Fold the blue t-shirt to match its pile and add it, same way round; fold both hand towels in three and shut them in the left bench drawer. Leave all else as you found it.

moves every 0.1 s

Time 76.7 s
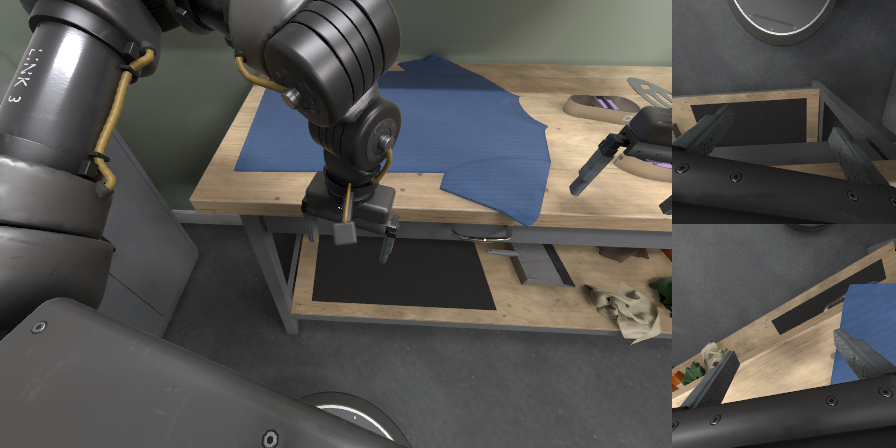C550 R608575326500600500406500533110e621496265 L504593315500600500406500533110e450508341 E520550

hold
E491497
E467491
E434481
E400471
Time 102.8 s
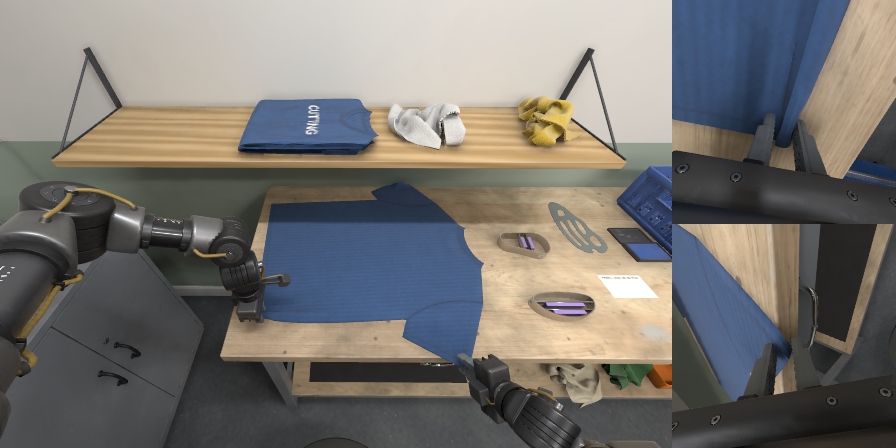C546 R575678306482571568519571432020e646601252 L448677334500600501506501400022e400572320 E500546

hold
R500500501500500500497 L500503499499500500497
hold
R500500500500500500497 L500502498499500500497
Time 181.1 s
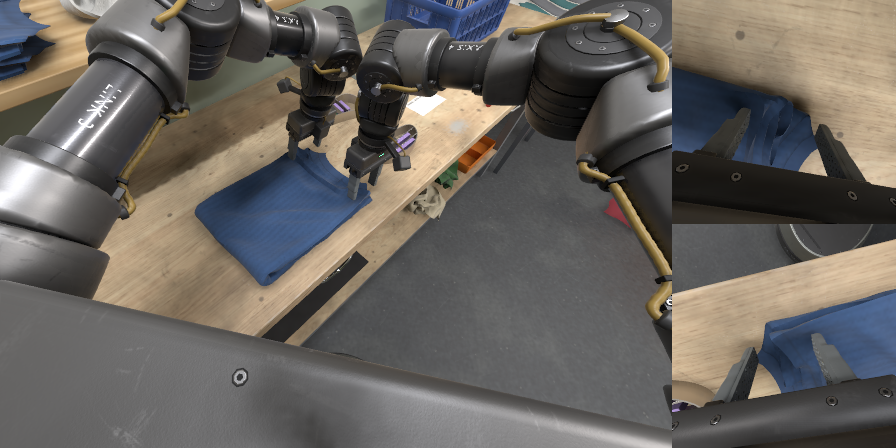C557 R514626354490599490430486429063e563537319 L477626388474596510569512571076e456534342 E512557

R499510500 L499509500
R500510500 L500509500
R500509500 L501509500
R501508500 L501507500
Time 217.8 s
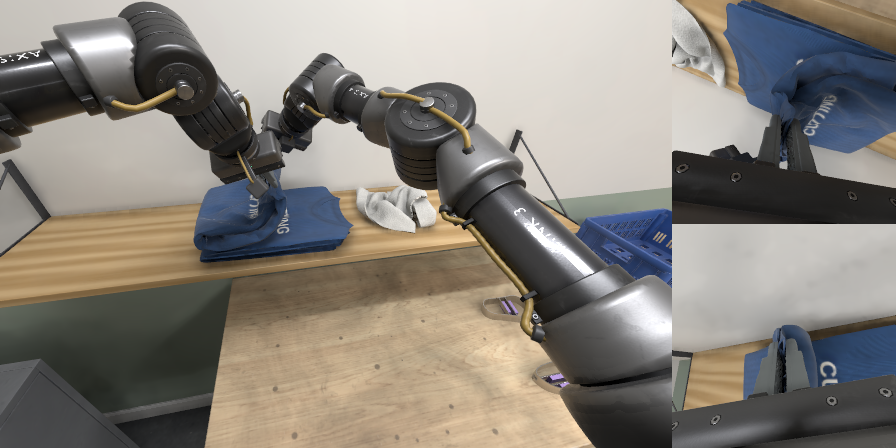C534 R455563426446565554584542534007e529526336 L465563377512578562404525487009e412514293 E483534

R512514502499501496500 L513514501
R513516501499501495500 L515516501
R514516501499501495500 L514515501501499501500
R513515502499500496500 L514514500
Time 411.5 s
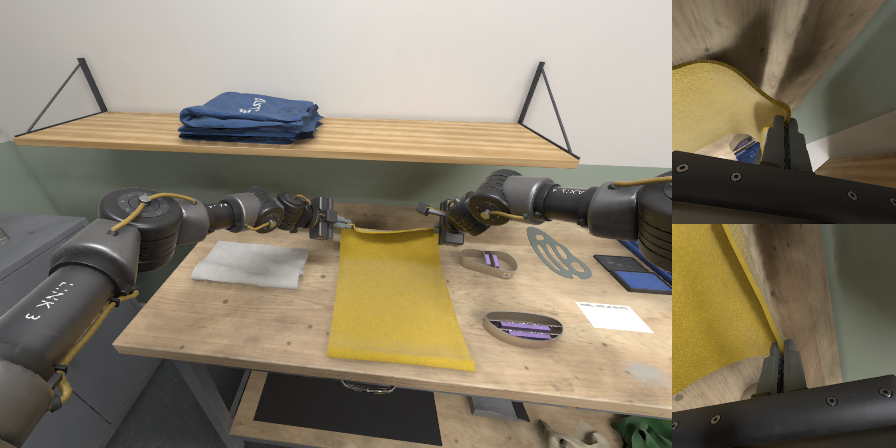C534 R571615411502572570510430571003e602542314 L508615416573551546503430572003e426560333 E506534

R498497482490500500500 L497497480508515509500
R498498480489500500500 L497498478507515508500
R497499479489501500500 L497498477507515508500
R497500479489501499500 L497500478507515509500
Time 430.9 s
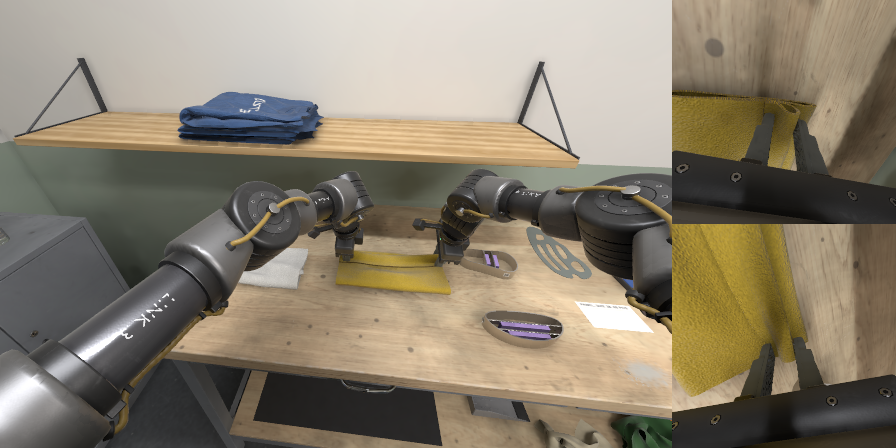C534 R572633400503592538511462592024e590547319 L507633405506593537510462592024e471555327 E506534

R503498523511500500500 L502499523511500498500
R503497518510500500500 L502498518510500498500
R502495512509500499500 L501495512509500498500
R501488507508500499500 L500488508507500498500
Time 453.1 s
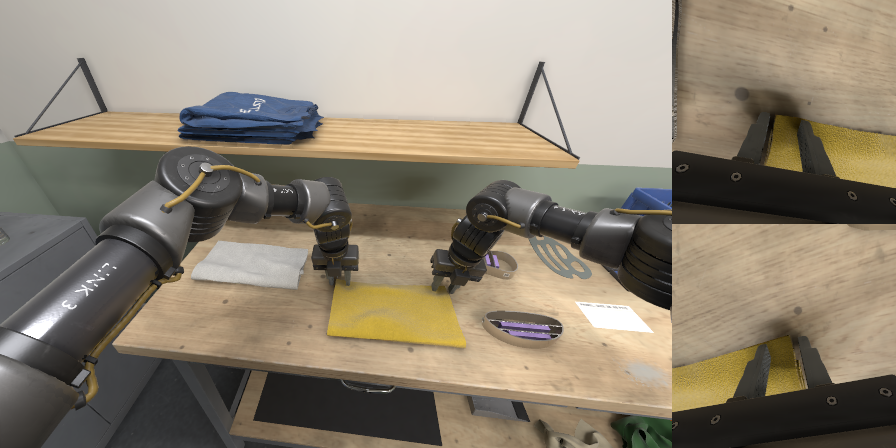C534 R569638376493598518599509489034e606556313 L502638381511598516599491489034e452544331 E506534

hold
hold
R499501500500500500493 L501502500500500500493
R497501500 L502502500
R497501500 L503502500
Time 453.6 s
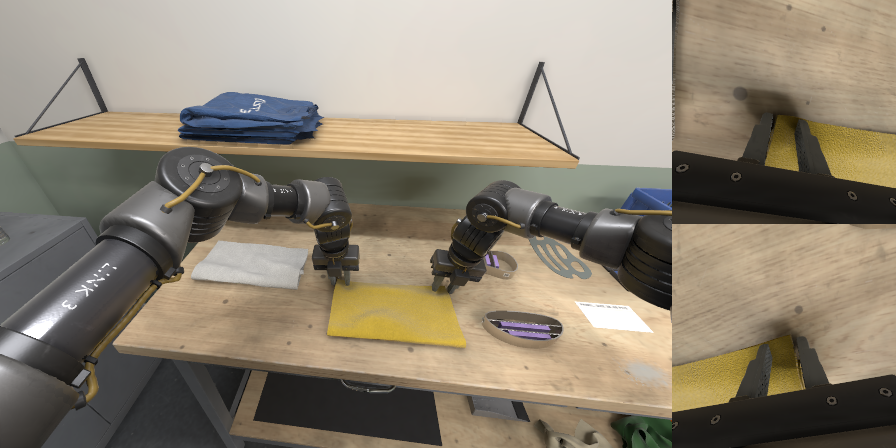C534 R568638376493598519599509489027e606556314 L502638381511598516599491489027e452544331 E506534

R497502501500500499493 L503502500500500501493
R497502501 L503502500
R497502501500500500493 L502503500500500500493
R497502501 L503503500500500500500
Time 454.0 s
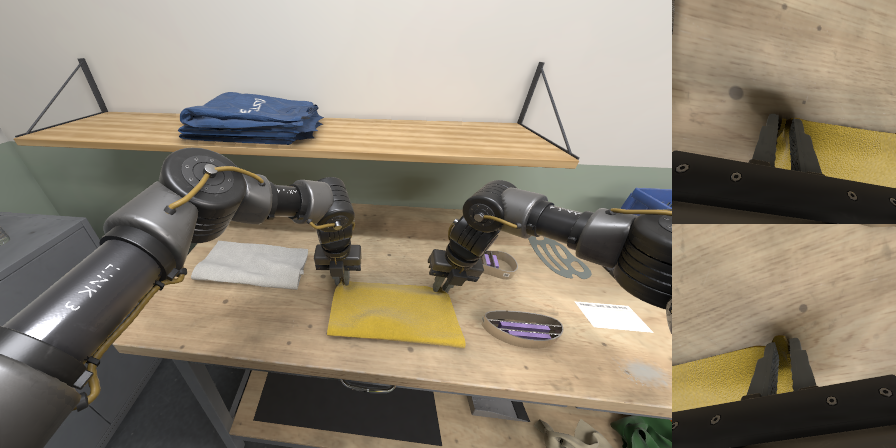C534 R567638376493598519599509489014e605556314 L503638381511598516599491489014e453545331 E506534

R497502501499500500495 L503503500500500501495
hold
R499502501500500500497 L501503500500500500497
hold
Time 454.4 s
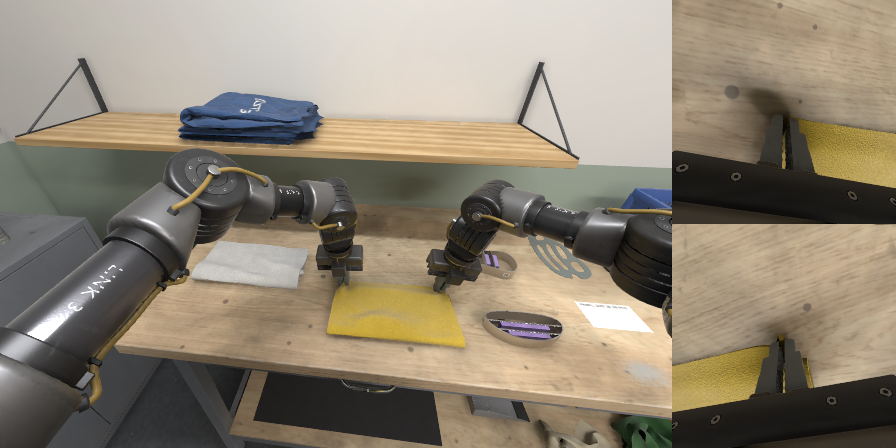C534 R566638376493598518599509489004e604556314 L504638381511598516599491489005e454545331 E506534

R501503500500500500497 L499503500
hold
L499503500499500501497
R501502500 L499502500
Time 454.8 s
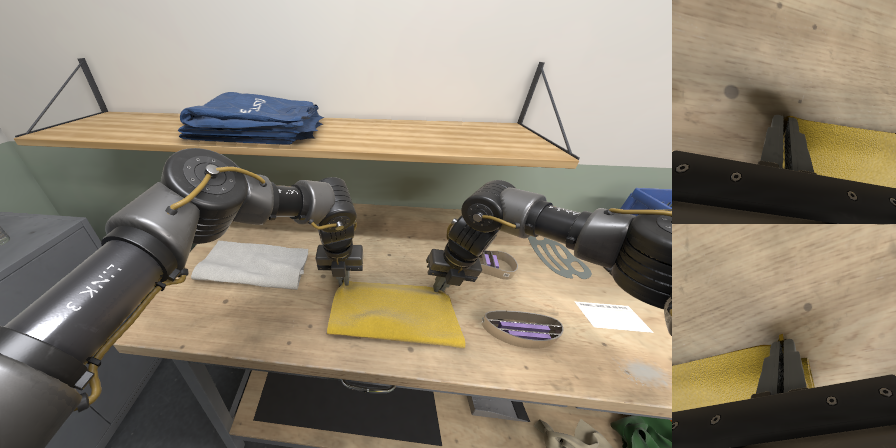C534 R566638376493598519599509489003e604556314 L504638381511598516599491489004e454545331 E506534

R501497500 L499498499
R501491498 L499492497
R500482496 L498483495
R500476493e504479497 L498476492
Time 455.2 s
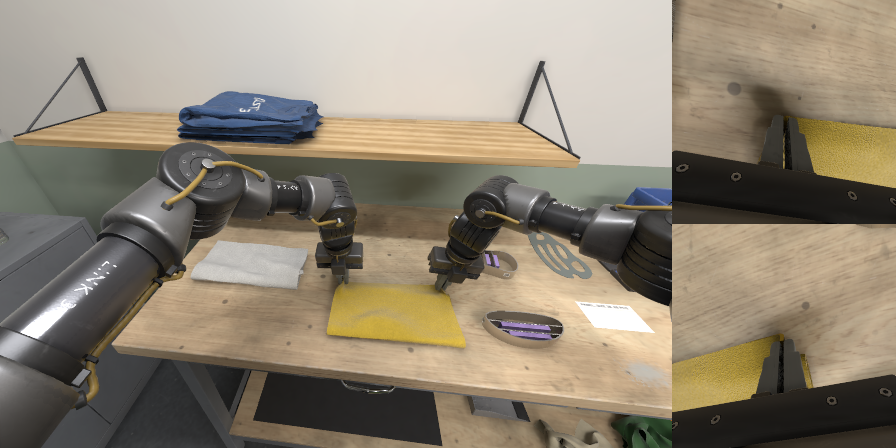C534 R566635374493598518599509489003e605554313 L504634379510598516599491489004e453542330 E506534

R500473490e506473495 L499473489
R499474487499500500500e505474495 L499474488
R498475486e505474494 L498475487499500500500
R498477485e506477493 L498477486
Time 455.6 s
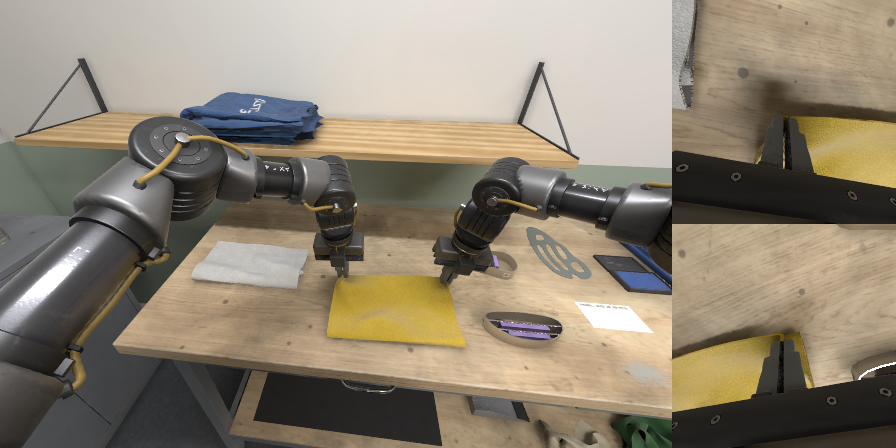C534 R566624370493598518599509488003e608543311 L503624375510598516599491489004e449534330 E506534

R497478484499500500500e506477492 L497478484
R498480482e505478492 L498480482499500500500
R497480479498499500500e507480491 L498480480498500501500
R498482478e507480490 L497481479
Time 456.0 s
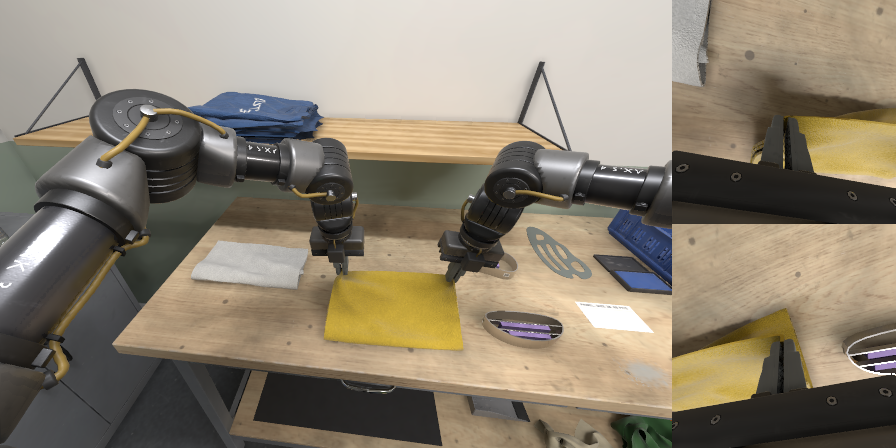C534 R566616363494598517599508489003e611534308 L503615368510598514599491489004e445526328 E506534

R498484477e507479489 L498483477
R497487475499500500500e508484489 L497488476499500500500
R496491474498500500500 L497491475498500500500
R497496474 L497496474
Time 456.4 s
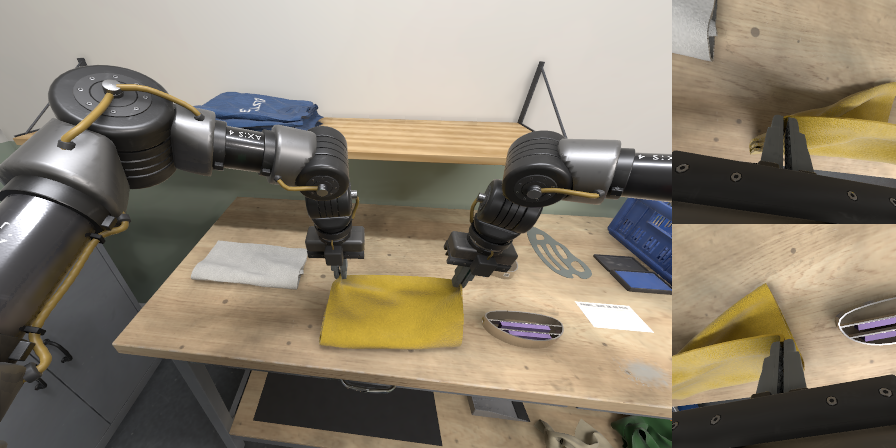C534 R564610353494599516599508489003e614527303 L502609358510599513599491489004e441521326 E506534

R497500474498500501500 L497500473498501500500
R497501474 L497501474
R497501478 L497501478
R498501483499500500500 L497501483499500500500
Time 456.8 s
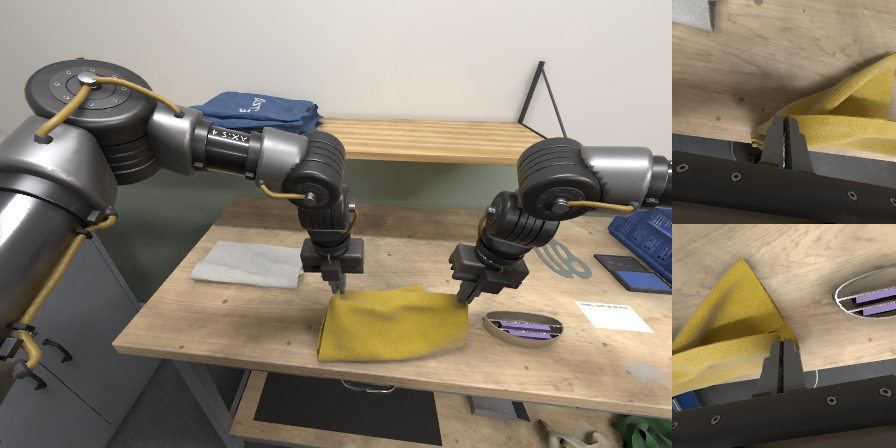C534 R563610342493599514599509489003e618527300 L500610347510599512599491489004e437520326 E506534

R499501491 L498500491
R499500497 L500500497
hold
R500500500
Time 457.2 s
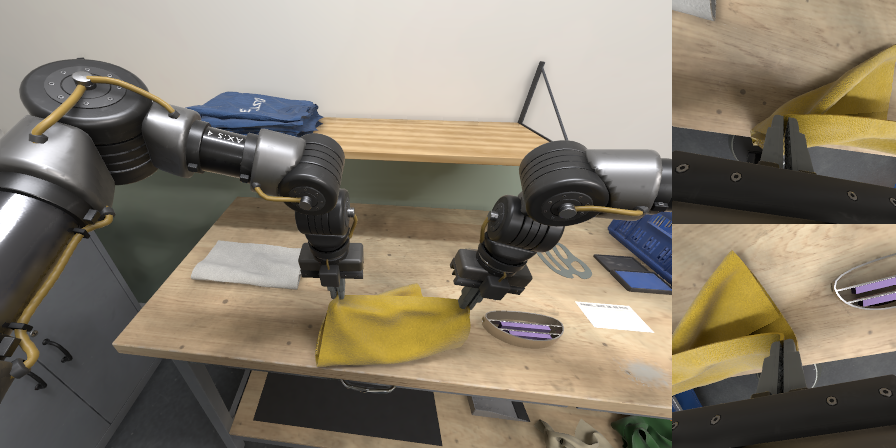C534 R563610340493599513599509488003e619527300 L500610345510599511599491489004e436520326 E506534

hold
hold
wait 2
L500500500500500500526
hold
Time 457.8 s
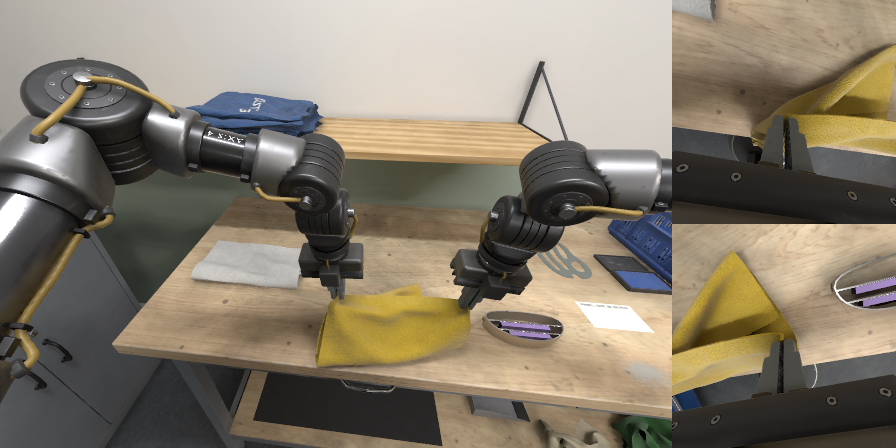C534 R563610340493599513599509488003e619527300 L500610345510599511599491489004e436520326 E506534

hold
hold
hold
hold
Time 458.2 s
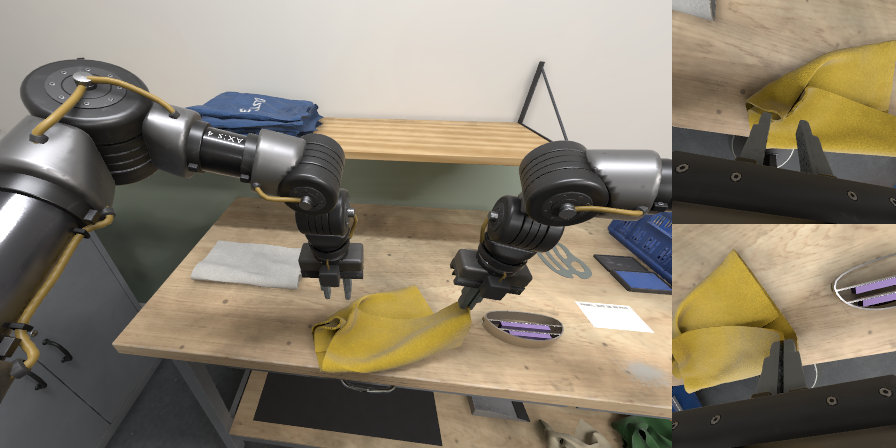C534 R563610340493599513599509488003e619527300 L500610345510599511599491489030e436520326 E506534

hold
hold
hold
hold
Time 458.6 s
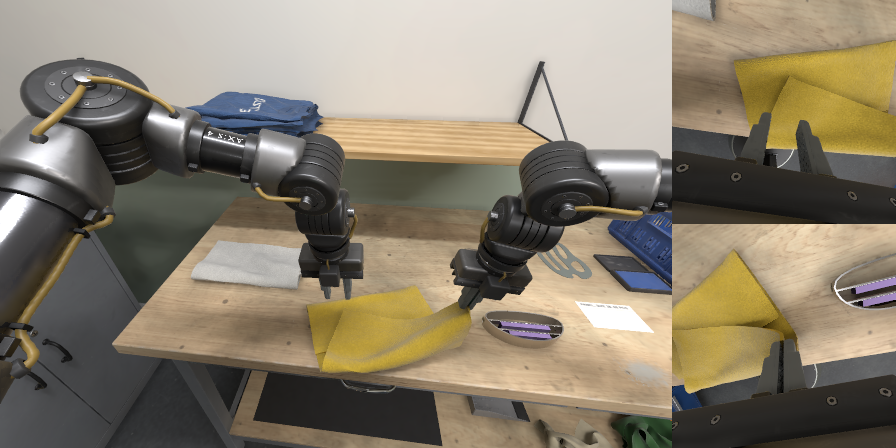C534 R563610340493599513599509488003e619527300 L500610345510599511599491489030e436520326 E506534

hold
hold
hold
R499494500502498499500e498488497 L496495500500500502514
R498487501504496498500e494478495 L492489501501500504500
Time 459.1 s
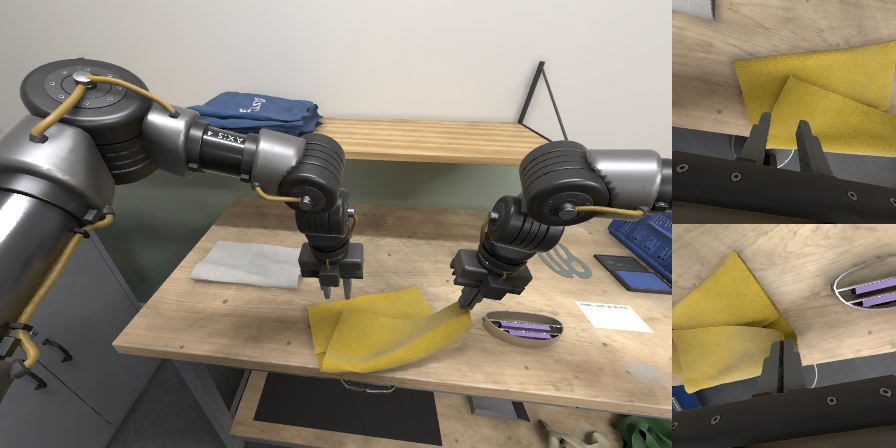C534 R563610340493599514599509489003e618526299 L500609345509599511599492489034e436519325 E506534

R497477502506495498500e493476493 L488483501503500506500
R496472502507494498500e497480491 L485481500504500506500
R496470503507494499500e500482490 L485481501505500503500
R496470504507494500500 L486483502506500499500
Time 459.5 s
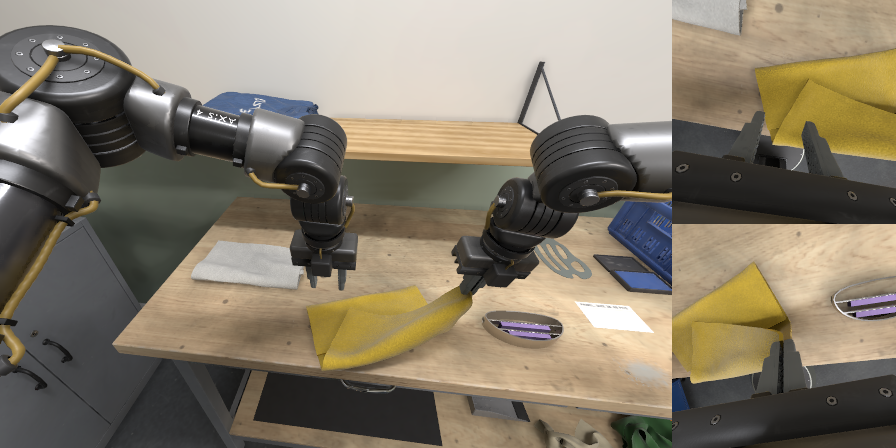C534 R562599341494597523600507498003e617517296 L494602346503599516599499489044e436513323 E506534

R495470505507494501500 L487485501506500498500
R495469505507494501500 L487486500506500498500
R495470505507494501500 L488487499506500498500
R495470506508494501500 L488488499506500497500
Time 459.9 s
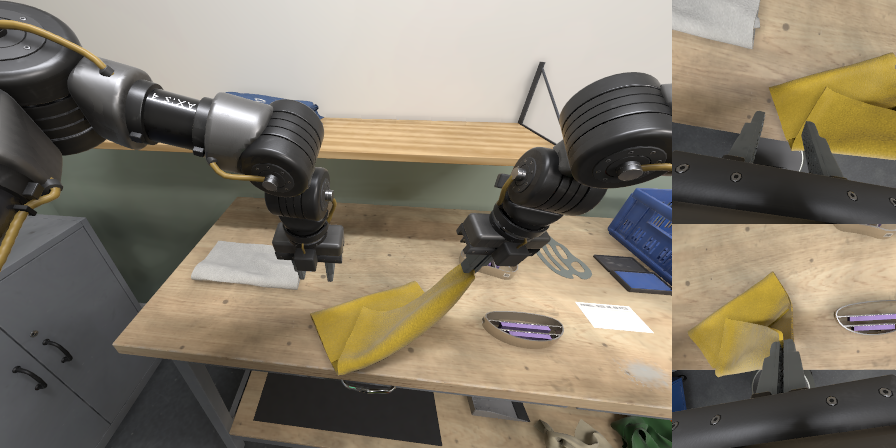C534 R560587343490594532599508507003e619512291 L489596346506597525599497488044e428509320 E506534

R495470506508495501500 L489489499506500497500
R495470506507495502500 L489490499507500498500e485491492
R495469507507494502500 L489491500507500498500e486491492
R496469506507494501500 L491492499506500497500
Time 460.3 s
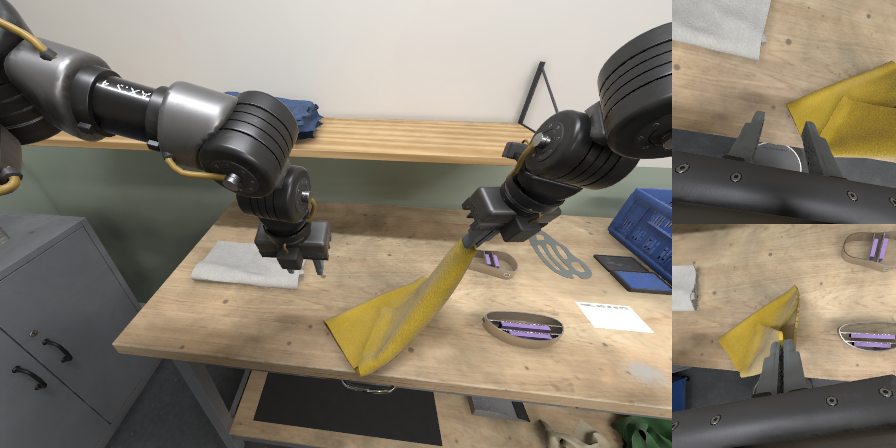C534 R558574346485590541598509516003e621507287 L484592345509594534599495488044e421505317 E506534

R496470506507495501500e501487488 L492493500506500497500
R495470506507496501500 L492494502506501497500
R495469506507496501500 L492495503506502497500
R496470505507496500500 L493495502507503497500
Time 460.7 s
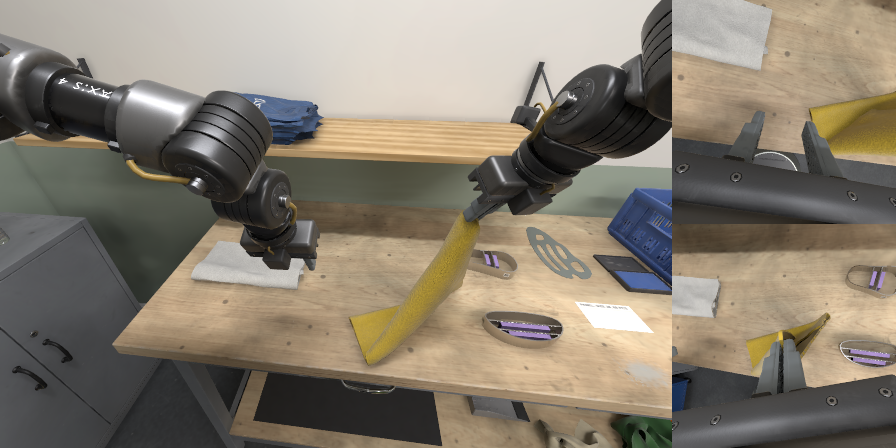C534 R556561348481586548597508523003e621503282 L481589346514590542599491486044e415505315 E506534

R496469506506497500500 L493495502507504497500
R496469506506497500500 L494495502506504497500
R495470505506497500500 L494496502506503497500
R496470505507497500500 L494496502507503497500
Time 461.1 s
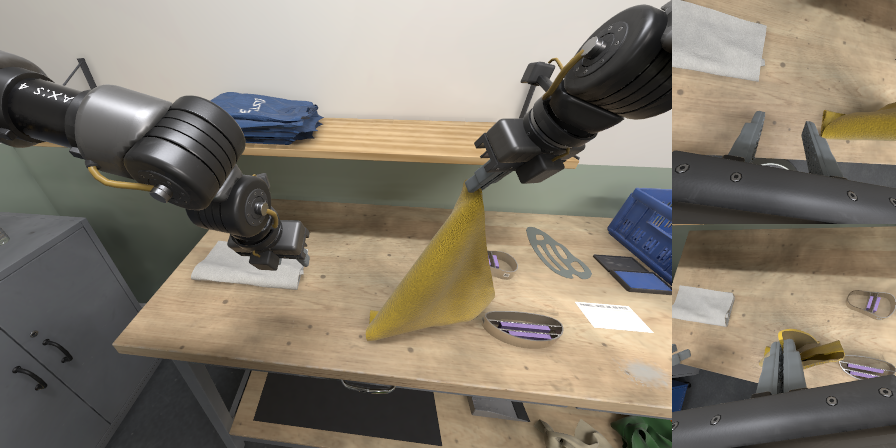C534 R554549351479581555596506528003e620499279 L478587347520585549597489480044e408506313 E506534

R496470506506497500500 L494496502507504497500
R497469506506497500500 L495496502506504497500
R496469506506497500500e495489491 L495497502506504497500
R496469506507497500500 L495497503506503497500
